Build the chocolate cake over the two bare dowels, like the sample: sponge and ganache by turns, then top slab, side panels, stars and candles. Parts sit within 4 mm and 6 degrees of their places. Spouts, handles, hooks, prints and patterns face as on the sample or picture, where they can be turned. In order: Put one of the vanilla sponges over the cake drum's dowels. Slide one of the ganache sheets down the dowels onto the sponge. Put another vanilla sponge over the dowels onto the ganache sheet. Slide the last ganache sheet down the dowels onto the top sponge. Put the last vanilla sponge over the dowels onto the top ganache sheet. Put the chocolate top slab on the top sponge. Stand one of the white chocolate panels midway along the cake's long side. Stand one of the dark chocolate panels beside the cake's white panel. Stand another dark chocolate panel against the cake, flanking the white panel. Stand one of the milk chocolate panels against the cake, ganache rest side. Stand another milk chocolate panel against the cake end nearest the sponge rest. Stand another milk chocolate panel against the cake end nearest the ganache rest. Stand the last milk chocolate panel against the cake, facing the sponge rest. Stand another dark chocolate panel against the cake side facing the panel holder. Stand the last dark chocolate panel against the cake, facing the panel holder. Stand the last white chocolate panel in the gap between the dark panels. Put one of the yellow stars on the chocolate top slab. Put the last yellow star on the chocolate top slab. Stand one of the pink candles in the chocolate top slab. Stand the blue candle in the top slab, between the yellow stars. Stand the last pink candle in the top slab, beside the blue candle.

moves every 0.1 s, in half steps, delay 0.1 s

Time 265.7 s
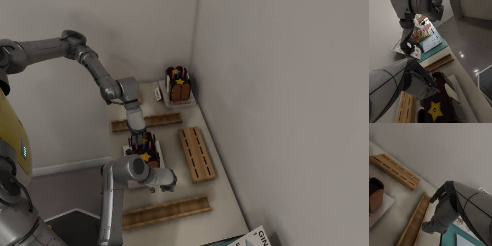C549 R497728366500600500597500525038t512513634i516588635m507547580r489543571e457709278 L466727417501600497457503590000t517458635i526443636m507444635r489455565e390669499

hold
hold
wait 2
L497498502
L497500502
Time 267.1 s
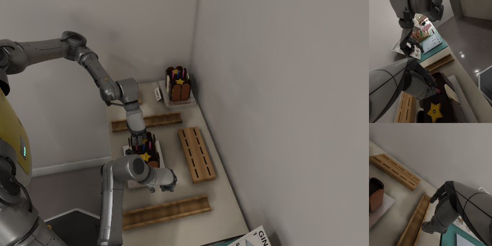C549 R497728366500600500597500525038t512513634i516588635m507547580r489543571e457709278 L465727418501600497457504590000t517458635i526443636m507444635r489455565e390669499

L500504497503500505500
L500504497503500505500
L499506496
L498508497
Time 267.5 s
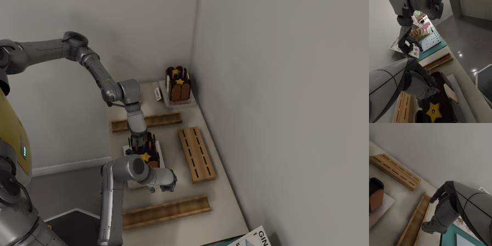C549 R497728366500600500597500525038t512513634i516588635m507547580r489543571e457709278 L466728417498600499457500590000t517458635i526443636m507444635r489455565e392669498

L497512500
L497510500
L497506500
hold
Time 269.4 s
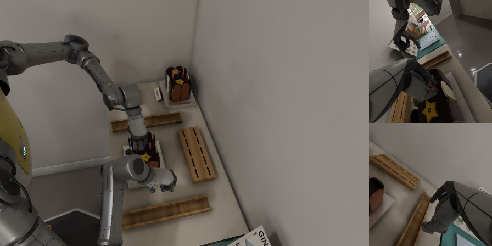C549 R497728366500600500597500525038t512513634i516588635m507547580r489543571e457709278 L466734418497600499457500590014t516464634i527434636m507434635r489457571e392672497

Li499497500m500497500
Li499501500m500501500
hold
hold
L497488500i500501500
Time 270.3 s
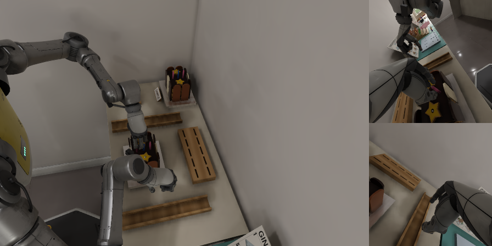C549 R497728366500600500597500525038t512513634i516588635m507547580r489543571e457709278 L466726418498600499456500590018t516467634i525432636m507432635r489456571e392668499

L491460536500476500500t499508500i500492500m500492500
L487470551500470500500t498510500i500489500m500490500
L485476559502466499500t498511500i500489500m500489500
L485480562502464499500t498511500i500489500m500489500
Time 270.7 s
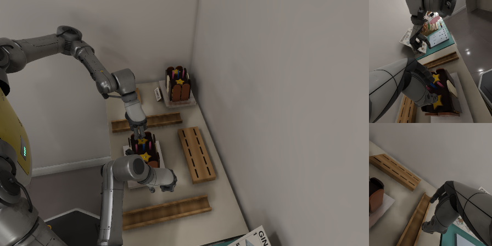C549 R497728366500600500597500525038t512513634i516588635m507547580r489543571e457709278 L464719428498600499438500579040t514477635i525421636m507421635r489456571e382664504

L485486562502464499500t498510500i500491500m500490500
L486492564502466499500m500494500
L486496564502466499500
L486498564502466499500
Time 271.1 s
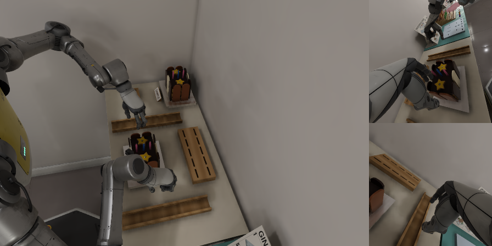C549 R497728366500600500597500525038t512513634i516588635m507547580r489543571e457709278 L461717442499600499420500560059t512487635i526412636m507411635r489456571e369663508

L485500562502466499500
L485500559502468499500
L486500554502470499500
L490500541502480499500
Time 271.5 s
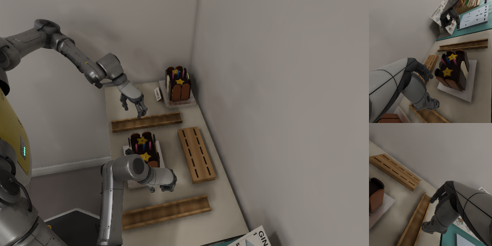C549 R497728366500600500597500525038t512513634i516588635m507547580r489543571e457709278 L458718455500600500408500539059t512487635i526412636m507411635r489456571e358662509

L494500526502490499500
L496498512
L498498504
hold
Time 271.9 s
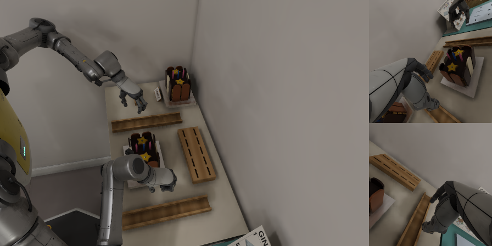C549 R497728366500600500597500525038t512513634i516588635m507547580r489543571e457709278 L457718459500600500406500535059t512487635i526412636m507411635r489456571e356661509

hold
hold
hold
L499498496
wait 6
L502500489500502500500t501495500i500503500m500504500
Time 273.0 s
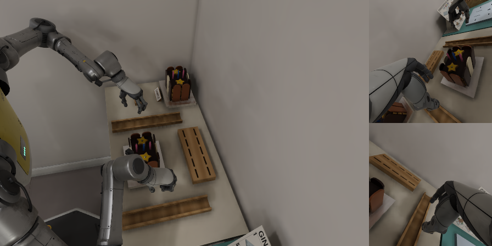C549 R497728366500600500597500525038t512513634i516588635m507547580r489543571e457709278 L458718459500600500406500535059t512487635i526412636m507411635r489456571e356662509

L507500475501506502500t501492500i500507500m500507500
L514502461501516502500t502489500i500510500m500510500
L519502450500526503500t502489500i500511500m500511500e555498495
L521504443501532504500t502489500i500511500m500511500e564494494
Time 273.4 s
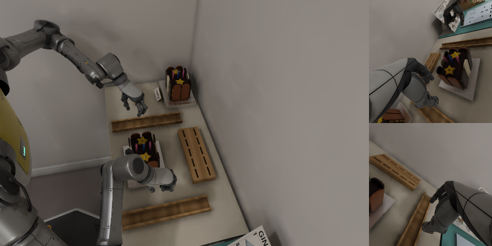C549 R497728366500600500597500525038t512513634i516588635m507547580r489543571e457709278 L460718452499600501411499545038t514476635i526422636m507422635r489456571e363663509

L523504439501534504500t501496500i500506500m500505500
L523502439501534504500t501496500i500504500m500504500
L522502441501534504500t500496499i500503499m500503499r500500499
L522502441501534504500t500499500i500501500m500502500r500501500
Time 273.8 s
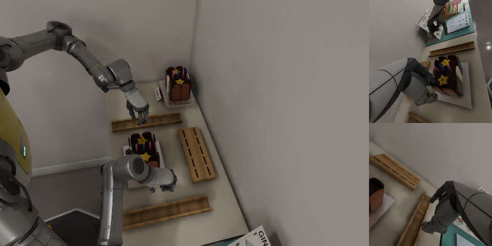C549 R497728366500600500597500525038t512513634i516588635m507547580r489543571e457709278 L466720439496600502425495566024t515470634i526429636m507429635r489456571e378662506

L523504439501534504500t500499500r500500501
L523504439501534504500t500501500r500500501
L522502441500534503500
L521502443500534503500
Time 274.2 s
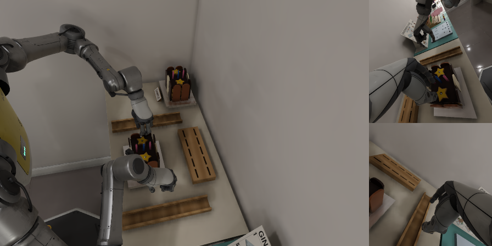C549 R497728366500600500597500525038t512513634i516588635m507547580r489543571e457709278 L471721427493600504444493583024t515469634i526429636m507429635r489457572e393662500

L519502447500532503500
L514502458501520502500
L509502471501508502500
L502498486500502500500
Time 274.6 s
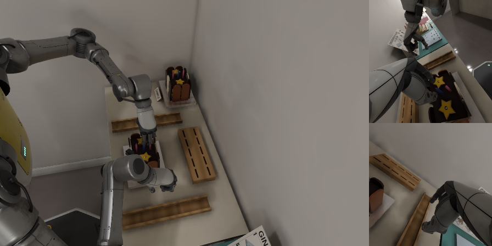C549 R497728366500600500597500525038t512513634i516588635m507547580r489543571e457709278 L475722418492599506458491591024t515470634i526429636m507429635r489457572e403662495

hold
hold
hold
hold
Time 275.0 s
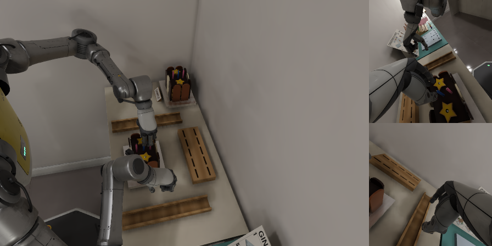C549 R497728366500600500597500525038t512513634i516588635m507547580r489543571e457709278 L475722418492600506459492591024t515470634i526429636m507429635r489457572e404662495

hold
L498500501
hold
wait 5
L496508501502500499500
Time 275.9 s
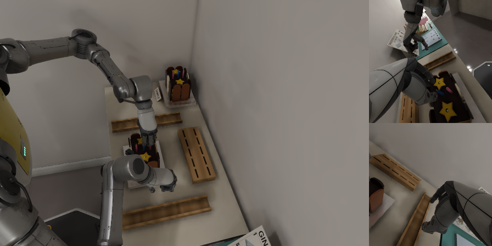C549 R497728366500600500597500525038t512513634i516588635m507547580r489543571e457709278 L475722418492600506459492591024t515470634i526429636m507429635r489457572e403662495

L494520499
L494532499500502497500
L494538502502502496500t500498500i500503500m500502500
L493536500t501495500i500505500m500505500
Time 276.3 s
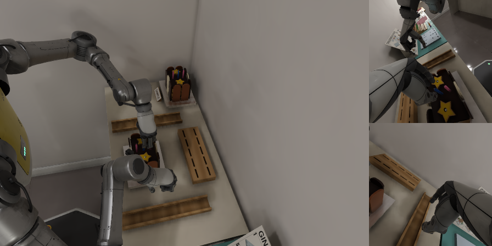C549 R497728366500600500597500525038t512513634i516588635m507547580r489543571e457709278 L474728418494600507459491591023t515469634i526430636m507430635r489457572e402666494

L494528499t500495499i500503499m500502499r500500499
L497514500t500499500i500502500m500501500
Li500501500
Lt500497500i500503500m500503500r500500499
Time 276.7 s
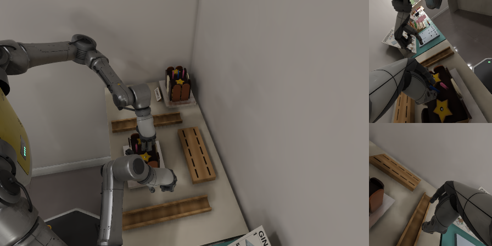C549 R497728366500600500597500525038t512513634i516588635m507547580r489543571e457709278 L474732418494600507459491591017t516466634i526433636m507432635r489457571e402668493

Lt500500501i500502500m500501500r500500501
Lt500497500i500504500m500504500r500500501
Lt501496500i500505500m500505500
Lt501494500i500506500
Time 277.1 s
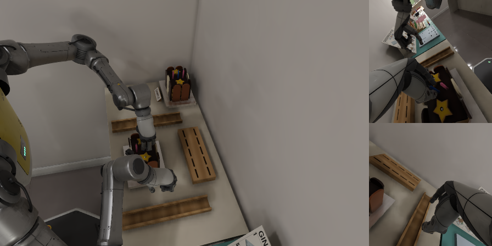C549 R497728366500600500597500525038t512513634i516588635m507547580r489543571e457709278 L474732418494600507459491591010t516463634i526438636m507436635r489457572e402668493

Li500506500m500505500
Lt501496500i500506500m500505500
Lt501495500m500505500
Lt500498499i499502499m500501499
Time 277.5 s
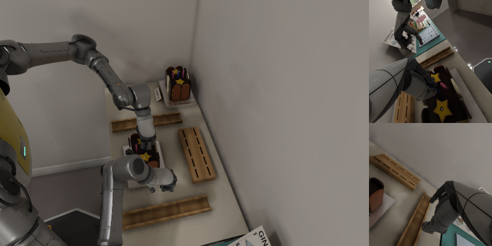C549 R497728366500600500597500525038t512513634i516588635m507547580r489543571e457709278 L474732418494600507459491591000t517459635i526444636m507442636r489457572e402668493

Lt500495498i499502498r500500498
Li499502499m500501499r500500497
Lt501494498i500504499m500503499r500500497
Lt500495499r500500497
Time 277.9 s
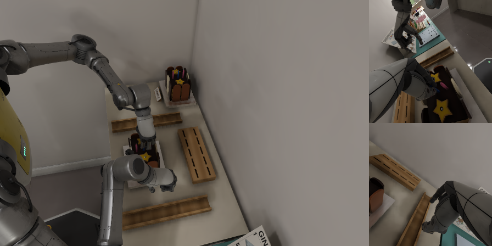C549 R497728366500600500597500525038t512513634i516588635m507547580r489543571e457709278 L474732418494600507459491591000t517458634i526444636m507441635r489457569e402668493

hold
Lt500495499r500499498
hold
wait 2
L495498503495498496500
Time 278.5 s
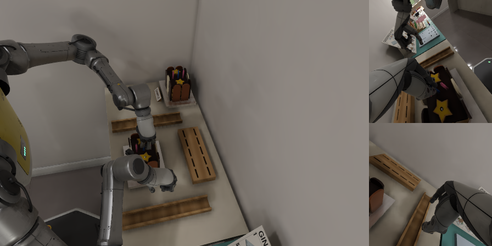C549 R497728366500600500597500525038t512513634i516588635m507547580r489543571e457709278 L474732418494600507459491591000t517458634i526445635m507442635r489456566e402668493

L492498506491498491500
L491498509490498490500
L493500507490498492500
L495500503494498495500
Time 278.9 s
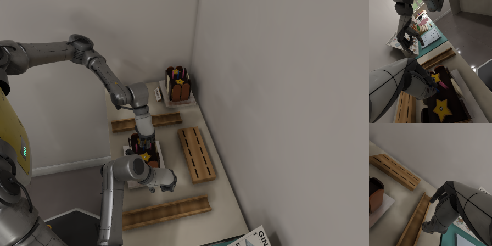C549 R497728366500600500597500525038t512513634i516588635m507547580r489543571e457709278 L473732419499600501458498591000t517457634i526445635m507442635r489456566e396670496

hold
hold
hold
L497502500t500495498m499504498r500500499
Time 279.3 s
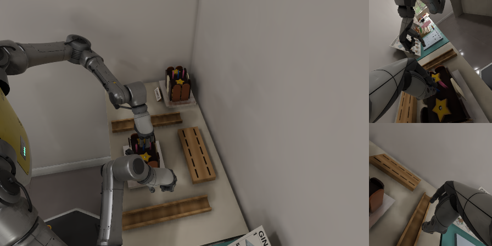C549 R497728366500600500597500525038t512513634i516588635m507547580r489543571e457709278 L473732419501600499457501590000t517457634i526445635m507442635r489456566e395671496

L497506500t500496499i499501500m500503499
L497504500t500499500m500501500
L497500502t500501500i500499500m500498500r500500501
Lt500502500m500498500
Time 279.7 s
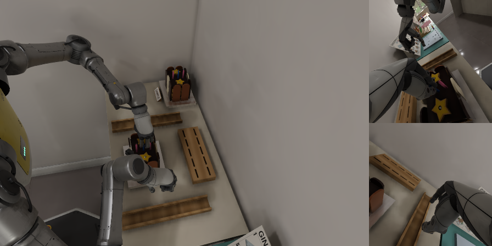C549 R497728366500600500597500525038t512513634i516588635m507547580r489543571e457709278 L473733419501600499457501590000t517457635i526445636m507442635r489456565e395671496

L497500500i500498500m500498500
Lt500502500i500498500m500498500
Lt499504500i500496500m500496501
Lt499507500i500489500m501492501r500500502
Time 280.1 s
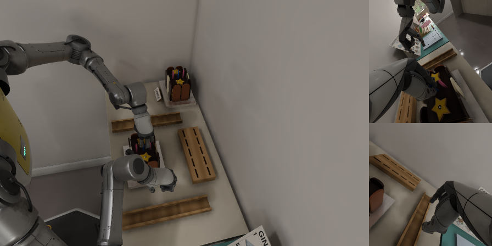C549 R497728366500600500597500525038t512513634i516588635m507547580r489543571e457709278 L473733420501600500457501590002t517459634i526443636m507440635r489456566e395671496

Lt499507500i500486500m501489500r500501503
Lt499504500i499487499m500491500r500501504
Li499495500m500496500
Li500502500m500502500
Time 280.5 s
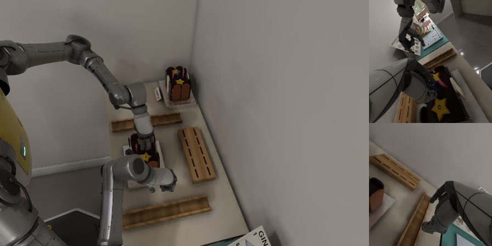C549 R497728366500600500597500525038t512513634i516588635m507547580r489543571e457709278 L473733420501600500457501590021t516466634i526429635m507429635r489457570e395671496

Lr500500501
Li500503500m500503500
hold
hold
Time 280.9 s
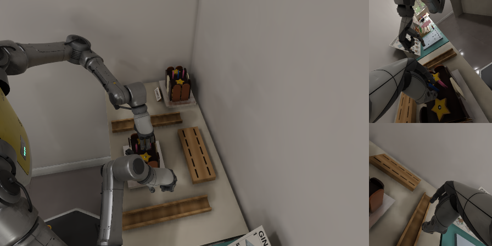C549 R497728366500600500597500525038t512513634i516588635m507547580r489543571e457709278 L473733420501600500457501590018t516466634i526432635m507432635r489457571e395671496

L497488500
L497474500
L498458501
L496446505500496500500t500502500i500498500m500498500
L491446519498486501500t499505500i500495500m500495500
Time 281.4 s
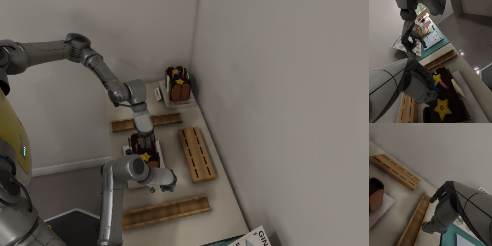C549 R497728366500600500597500525038t512513634i516588635m507547580r489543571e457709278 L473727420501600500457501590018t516466634i526432635m507432635r489457571e394667498

L487456534498476501500t499508500i500492500m500492500
L482468547500468500500t498510500i500490500m500490500
L479474557500466500500t498511500i500489500m500489500
L474484560501466502500t498511500i500489500m500489500
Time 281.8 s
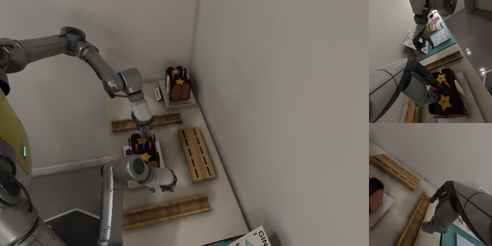C549 R497728366500600500597500525038t512513634i516588635m507547580r489543571e457709278 L470718428501600499440501580037t514476634i526422635m507422635r489457571e385663503

L474492560501466502500t498510500i500491500m499491500
L474498560500464500500
L475500562500464500500
L472502561501466502500m500499500
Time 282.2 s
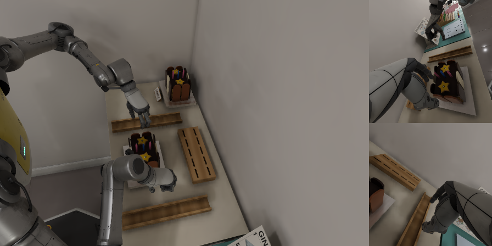C549 R497728366500600500597500525038t512513634i516588635m507547580r489543571e457709278 L465717441501600499422501562058t512487634i526412635m506412635r489457571e371663507

L473502558501466502500
L475502554502468499500
L477502551502472499500e456492507
L482502540501480502500
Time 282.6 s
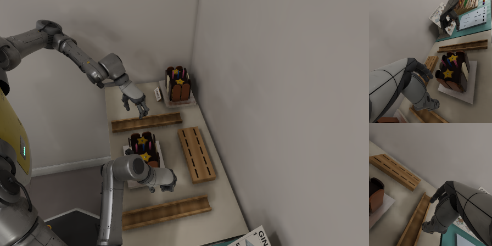C549 R497728366500600500597500525038t512513634i516588635m507547580r489543571e457709278 L460717454500600500409501541060t512487634i526412635m507411635r489457571e359662509

L487500526
L494500512
hold
hold
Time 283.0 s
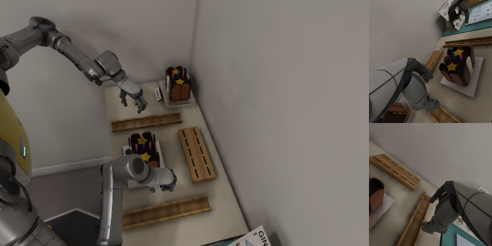C549 R497728366500600500597500525038t512513634i516588635m507547580r489543571e457709278 L457718459500600500407500536060t512488634i526412635m507411635r489457571e356660510

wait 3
L498498497
hold
L498498497500498500500
hold
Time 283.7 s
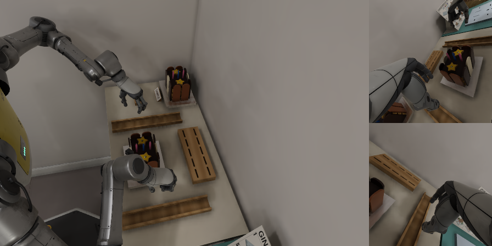C549 R497728366500600500597500525038t512513634i516588635m507547580r489543571e457709278 L457718459500600500406500535060t512488634i526412635m507411635r489457571e356660510

hold
hold
hold
hold
